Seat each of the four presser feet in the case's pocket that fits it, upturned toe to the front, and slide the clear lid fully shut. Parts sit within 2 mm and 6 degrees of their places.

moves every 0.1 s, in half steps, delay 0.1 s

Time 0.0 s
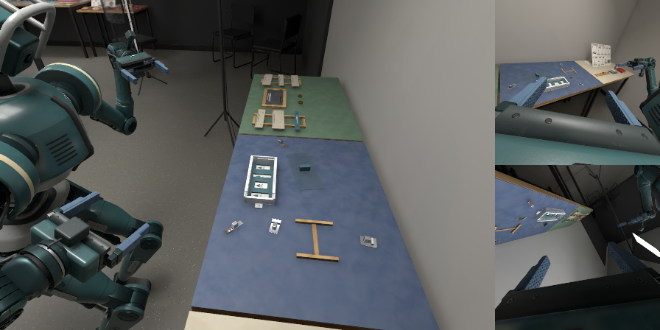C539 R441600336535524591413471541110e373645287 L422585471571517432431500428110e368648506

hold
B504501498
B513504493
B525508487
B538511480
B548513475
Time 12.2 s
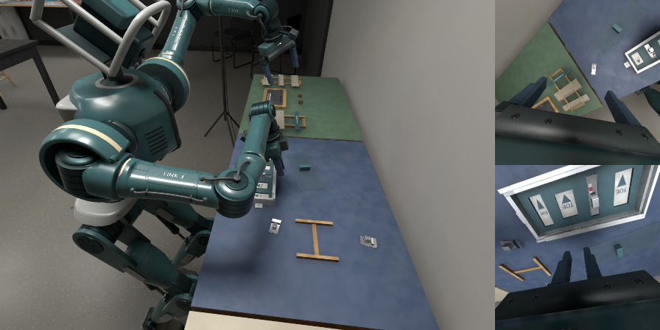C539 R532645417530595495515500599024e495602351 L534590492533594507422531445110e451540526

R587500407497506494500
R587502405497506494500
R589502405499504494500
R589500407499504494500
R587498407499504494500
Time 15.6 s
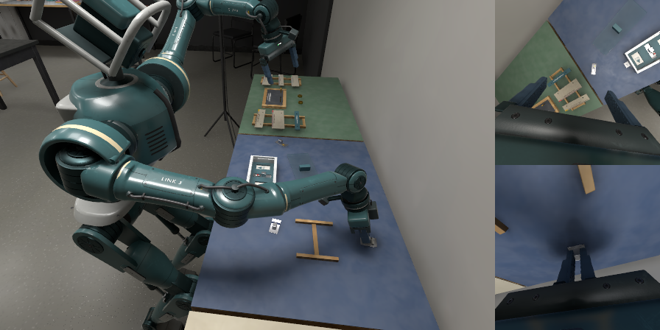C539 R584661365537592489530500596011e494604346 L534590492533594507422531445110e451540526

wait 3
R500486500
R500470500500498500500
R496444502500494500500
R489426509500486500500
R475438525500462500500
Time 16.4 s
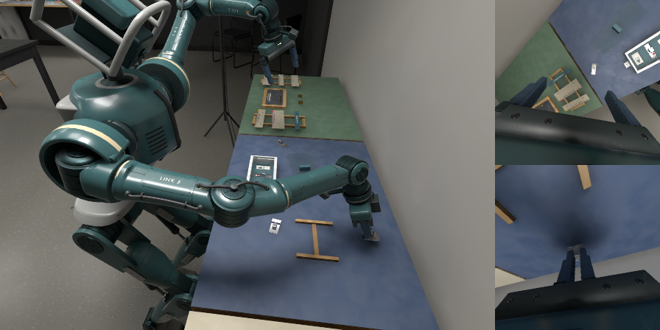C539 R584653366538592490526500596011e494601344 L534590492533594507422531445110e451540526

R459466543498438502500
R450490550498426502500
R448498553500424502500
R446502551500424502500
R446502551500424502500
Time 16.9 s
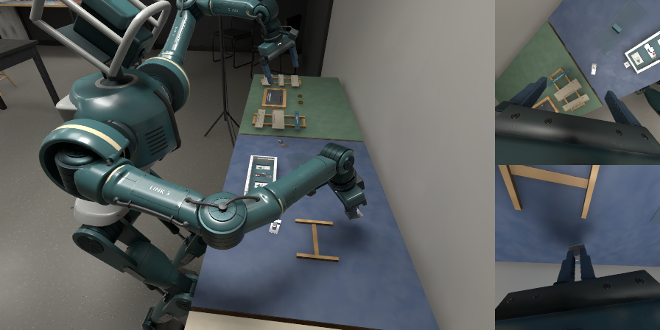C539 R573645377538592512468500595011e491600330 L534590492533594507422531445110e451540526

R444502551500426504500
R444502551500426504500
R445500549500424502500
R443500547498424502500
R443500545498426502500
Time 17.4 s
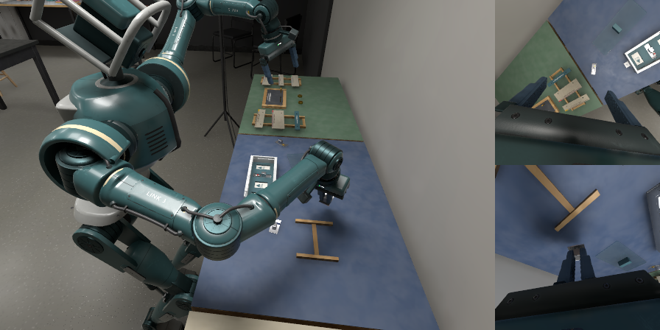C539 R558645390520592533415500552011e489603326 L534590492533594507422531445110e451540526

R443500545500426502500
R443500545500424502500
R443500543498424500500
R443500543498426500500
R443498541498426502500
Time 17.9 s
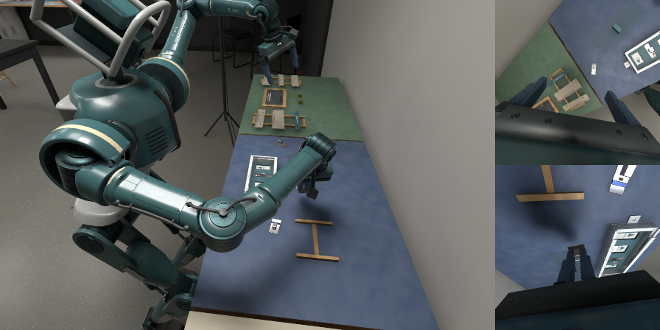C539 R542645402495592538401500486011e490604331 L534590492533594507422531445110e451540526

R442498539498426502500
R444500539500426500500
R444500539500424502500
R444500537498424502500
R446498537498426500500
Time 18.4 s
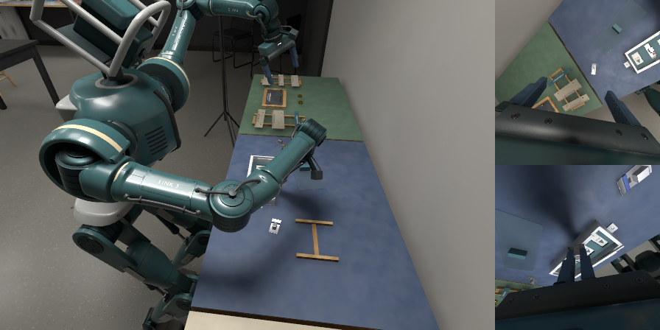C539 R527645413471592526433500426011e494603342 L534590492533594507422531445110e451540526

R448500536498428500500
R453508532498434500500
R463518525500446502500
R480526515500468502500e501496524
R493528505
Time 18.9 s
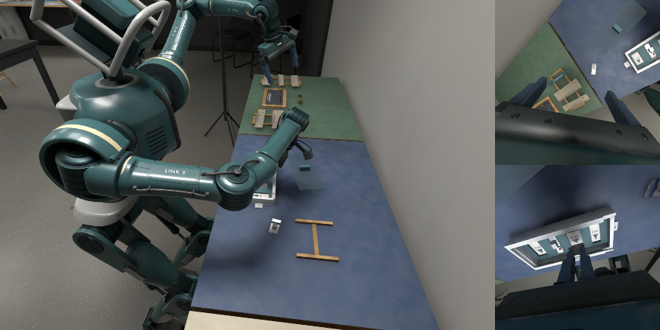C539 R515647421461592506485500401011e495602355 L534590492533594507422531445110e451540526

R500516500
hold
hold
R500500500
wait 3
R502510500
R502520502
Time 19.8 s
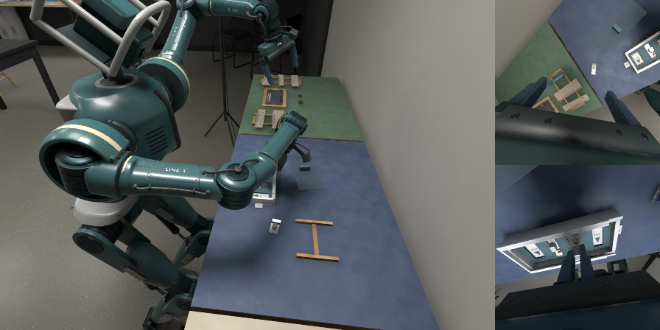C539 R515650421461592505487500401011e495602356 L534590492533594507422531445110e451540526

R500528502502498500500
R500530504
R502526502
R500520500
R500512500
